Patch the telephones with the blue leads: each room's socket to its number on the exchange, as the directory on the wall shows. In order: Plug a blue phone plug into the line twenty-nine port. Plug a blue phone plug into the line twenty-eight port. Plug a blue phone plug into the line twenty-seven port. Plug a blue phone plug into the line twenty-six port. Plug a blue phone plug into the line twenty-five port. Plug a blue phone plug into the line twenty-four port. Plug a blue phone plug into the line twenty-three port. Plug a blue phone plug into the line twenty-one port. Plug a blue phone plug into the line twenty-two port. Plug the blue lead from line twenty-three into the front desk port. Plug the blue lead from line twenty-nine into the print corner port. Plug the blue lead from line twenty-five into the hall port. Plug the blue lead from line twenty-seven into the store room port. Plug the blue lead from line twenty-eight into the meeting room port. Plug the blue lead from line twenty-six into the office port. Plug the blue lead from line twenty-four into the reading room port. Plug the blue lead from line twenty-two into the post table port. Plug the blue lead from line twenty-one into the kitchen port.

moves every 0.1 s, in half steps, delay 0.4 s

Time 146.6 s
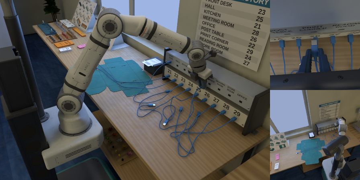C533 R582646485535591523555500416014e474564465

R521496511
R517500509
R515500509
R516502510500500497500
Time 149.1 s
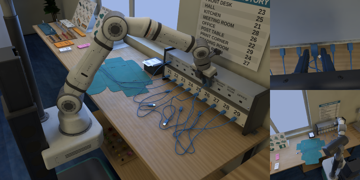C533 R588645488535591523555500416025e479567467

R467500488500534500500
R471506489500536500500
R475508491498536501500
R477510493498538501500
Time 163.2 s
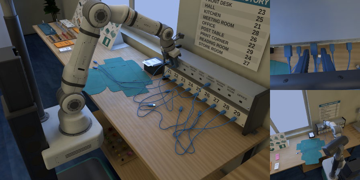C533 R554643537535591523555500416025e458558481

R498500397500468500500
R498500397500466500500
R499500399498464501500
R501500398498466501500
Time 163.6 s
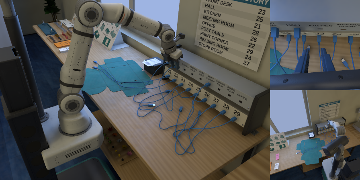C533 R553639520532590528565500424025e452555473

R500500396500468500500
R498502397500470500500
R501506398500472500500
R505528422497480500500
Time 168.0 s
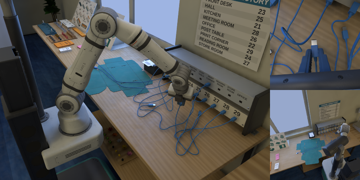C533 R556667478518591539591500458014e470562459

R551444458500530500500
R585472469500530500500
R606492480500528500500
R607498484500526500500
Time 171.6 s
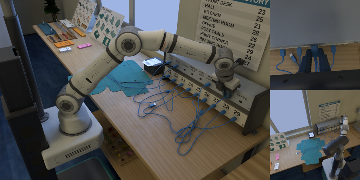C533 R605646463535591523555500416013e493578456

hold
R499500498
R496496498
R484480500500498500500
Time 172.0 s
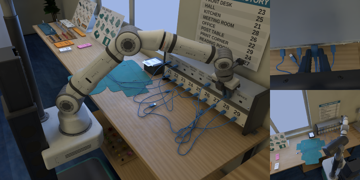C533 R605646463536591523554500416019e492578457

R471464502500496500500
R457464511500484500500
R450478521500470500500
R453492524501462502500
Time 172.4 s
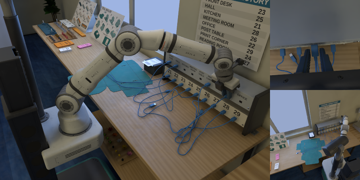C533 R604646463535591523554500416019e492578456

R456496525501460502500
R459498525500460500500
R459498525500462500500
R455512527500466500500
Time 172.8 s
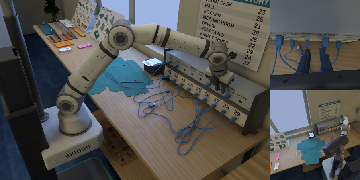C533 R595639466532591528566500425019e486572457

R455534527500472500500
R473566521500484500500
R493596511501494502500
R505612503
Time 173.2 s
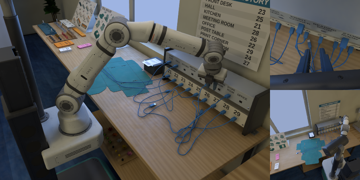C533 R586639472523591536585500447019e482569457

R504608502
R504592505
R505578509
R504564512
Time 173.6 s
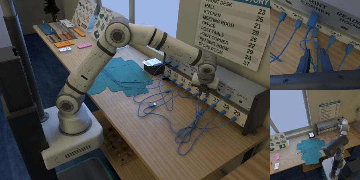C533 R582652475519591538590500456019e483570458

R507552512
R505532509
hold
R500502500
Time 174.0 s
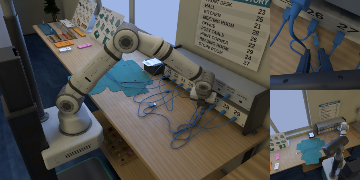C533 R583674477518591538590501456019e490576458

hold
hold
hold
hold
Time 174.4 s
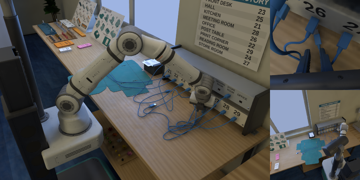C533 R583679478518591538590500456019e493579459

R502500499500502500504
R506508498505510496500
R511518501511518494500
R516518510509518495500
R516514520505510496500
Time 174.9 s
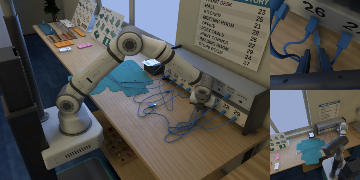C533 R584679478518591538590500456019e494579459

R513508526502504499500
R510504523
R507502515
hold
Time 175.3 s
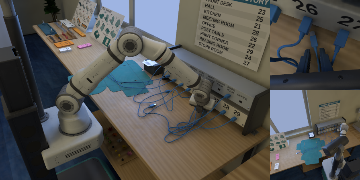C533 R586682479525588540585500447020e494579458

hold
hold
R500498500500500500476
hold
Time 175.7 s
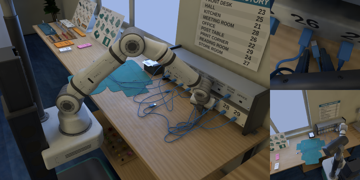C533 R588683483526588541584500446023e496581460

R500500500
hold
hold
hold
R494496489
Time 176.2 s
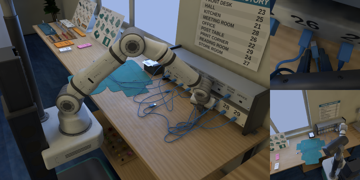C533 R588683483526588541584500446018e496581461

R483490475
R473472460
R466452453500504500500
R467428455500510500500
R475408469500516500500
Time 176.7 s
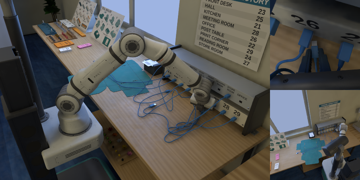C533 R588683483526588541584500446014e495581460

R481396479498522501500
R484390482498526501500
R480392490500526500500
R475396504500522500500
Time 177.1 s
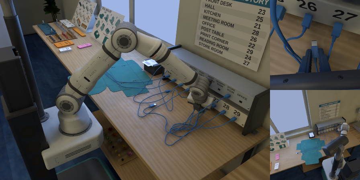C533 R582674474528587540582500443014e487573456

R469418532498518501500
R462450565498514501500
R456480590500512500500
R457494600500512500500
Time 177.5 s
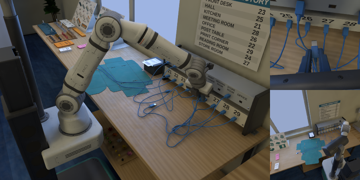C533 R577651470534588534571500429014e473563457

R457500600500512500500
R459502601501510502500
R468516589501508502500
R488540568500506500500
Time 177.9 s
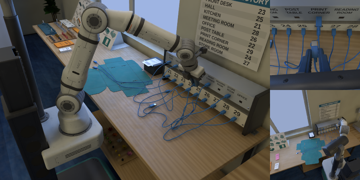C533 R571640479537588530563500422014e460557462

R511544547
R529524531
R529506518
R516500508
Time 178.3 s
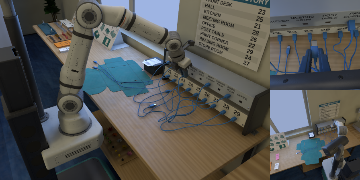C533 R562640501539588527556500417014e454555468

hold
hold
hold
R510496503
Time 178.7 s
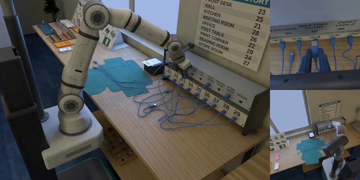C533 R565646510540588526555500416014e460558472

R519494508502500499500
R521496511
R516500510
R515500509
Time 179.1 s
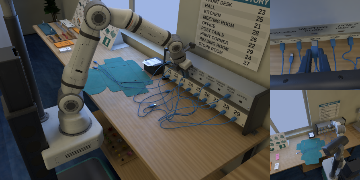C533 R566646511540588526555500416014e461558472

R516502510500500497500
R519502511
R520504512502500496500
R524506514
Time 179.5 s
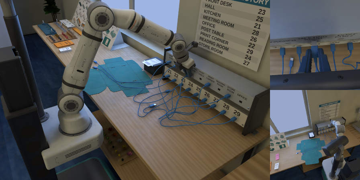C533 R570646513540588527555500416014e464559473

R521506514502500496500
R524508514503500495500
hold
R519506511502500496500
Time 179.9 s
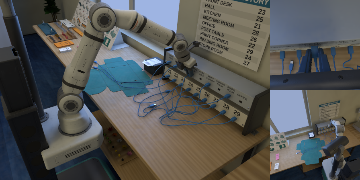C533 R572646514541587527555500416014e466560474

R511504507500500497500
R504500502499500498500
R499500498500500500500
R498498497
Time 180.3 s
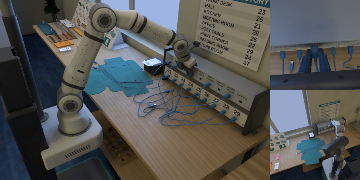C533 R572646514541587527555500416014e467561474

hold
R499498498498500501500
hold
hold
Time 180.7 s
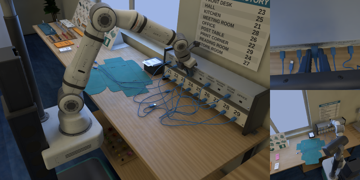C533 R572646514541587527555500416014e466560474

hold
hold
R498500497500500500511
hold
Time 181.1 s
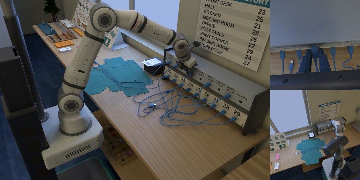C533 R572646514540588526555500416014e466560474

hold
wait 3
R493490498
R480476490
R456474479
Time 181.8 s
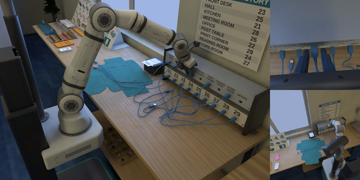C533 R572646514540588526555500416025e466560474

R432488469498502501500
R415504463498502504500
R409516462497504505500
R406522462497506505500
R405526463497506505500
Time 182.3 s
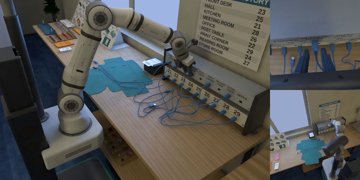C533 R567642511540588526555500416025e461558472

R405524463496506508500
R406524462496506508500
R406524462496504508500
R406524462497504505500
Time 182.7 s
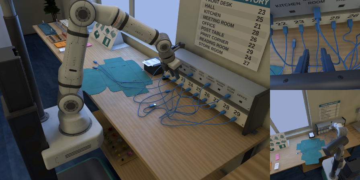C533 R549645504539589523552500415025e446553468

R414534466497504505500
R427550471498504504500
R455568485
R493582501
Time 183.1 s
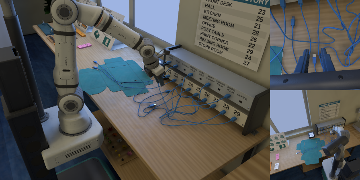C533 R529650496535591520549500413025e431550463

R519580511
R521564511498500501500
R512538506
R505516503
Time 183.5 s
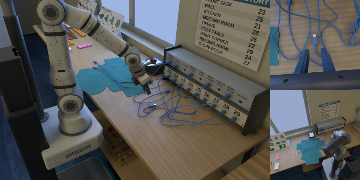C533 R514661490534592518547500412025e423550461

hold
hold
hold
hold
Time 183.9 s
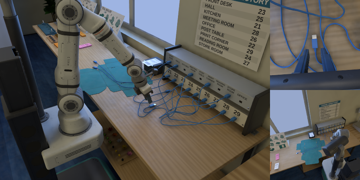C533 R517674492533593517547500412025e437551465

R504512502500500500496
R508524507
R512534509
R511534507
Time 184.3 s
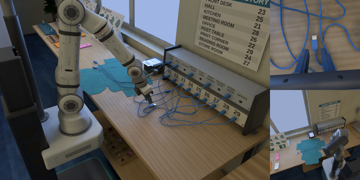C533 R517675492533593517547500412025e438551466

R509530505
R508522504
R504512502
hold
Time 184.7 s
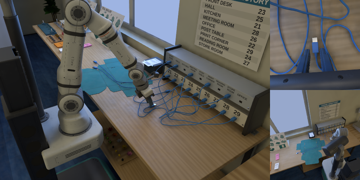C533 R519680493533593517547500412021e444552467

hold
hold
R500498500500500500479
hold
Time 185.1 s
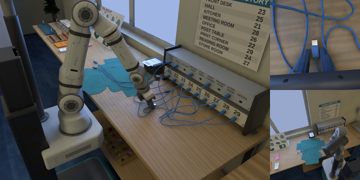C533 R520684494533593517547500412021e450554469

hold
hold
R497490500
R492472496
R485448494
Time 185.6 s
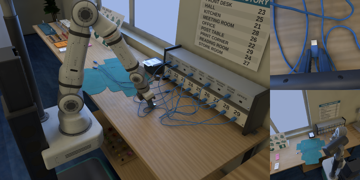C533 R520684494533593517547500412014e449554469

R483428491
R481412489500498500500
R481402489
R481398489
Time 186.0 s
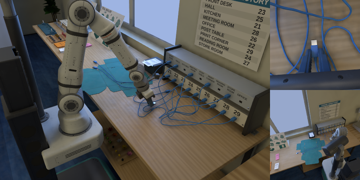C533 R519680493533593517547500412014e446553468

R481398489501498502500
R496404482
R522416473500498500500
R552440462500498500500
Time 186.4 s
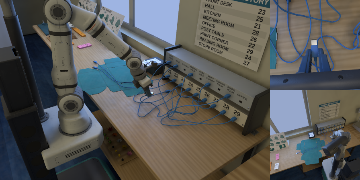C533 R515661491533593518547500412014e427550463

R577470455500498500500
R591494451498496501500
R597502452
R595502453499498498500
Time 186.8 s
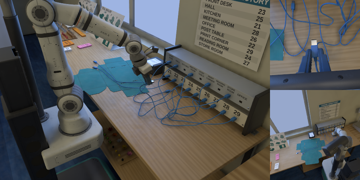C533 R515643487533593519549500413014e413551459

R593500453500498497500
R593500453
R594500451500498500500
R594500451
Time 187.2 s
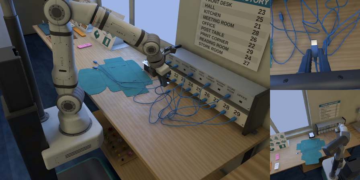C533 R535640476531593519551500414014e429550462

R594502451499498498500
R593500453499498498500
R593500453500498500500
R594500451500498500500
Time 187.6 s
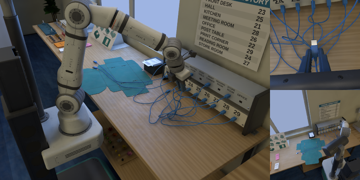C533 R555639466531593520552501415014e448553460

R594502451
R594502451
R594502454499498498500
R584516465
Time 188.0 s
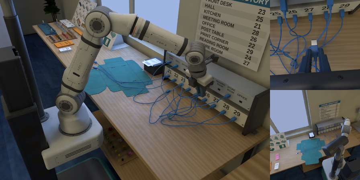C533 R575639456530593520554501416014e466560456

R566540484
R550542502
R542522515
R530504515
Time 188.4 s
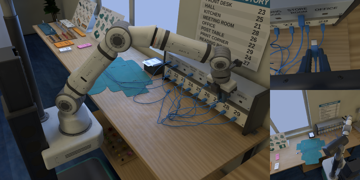C533 R595640446530593520555500416014e485572451

R513500507
hold
R500498500
hold
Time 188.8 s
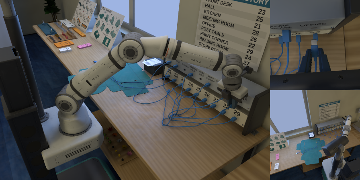C533 R605647446530593520555500416014e496582449

R505496503
R516492508502500499500
R521494511
R519498511
R516500510
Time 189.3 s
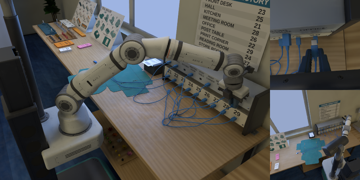C533 R606647447530593520555500416014e497584450

R515500509500500497500
R516502510
R518502514502500496500
R522504516
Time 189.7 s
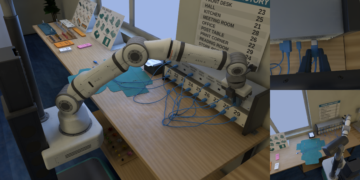C533 R610646449531593521555500416014e500587450

R524506517503500495500
R522506516
R524506517
R521506514
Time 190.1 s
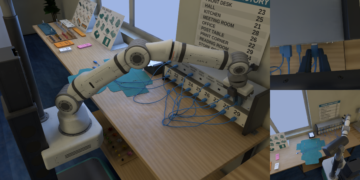C533 R612646450531593520555500416014e502589451

R515504509502498496500
R508502507500498497500
R501498502499500498500
R499498498
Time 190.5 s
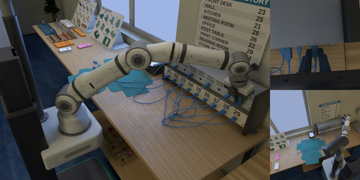C533 R613646451531593521554500416014e503591451

hold
R499498498500498500500
hold
hold
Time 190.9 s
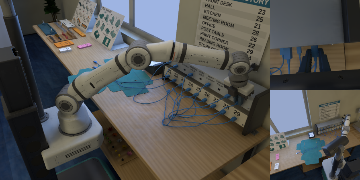C533 R613646451531593520554500416014e503590451

R497498500500500500511
hold
hold
hold
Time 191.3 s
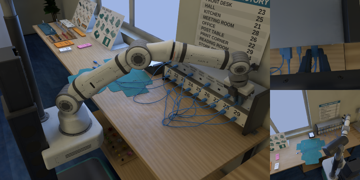C533 R613646451531593520555500416014e502590451

R493490498
R479474493
R455466487500496500500
R425472485500490500500
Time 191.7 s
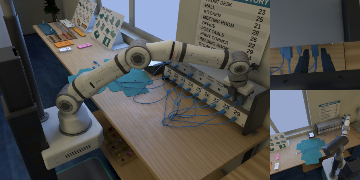C533 R612645451531593520555500416025e502589451

R403482487502484499500
R395490489502480499500
R393498493502476499500
R394504504502472499500
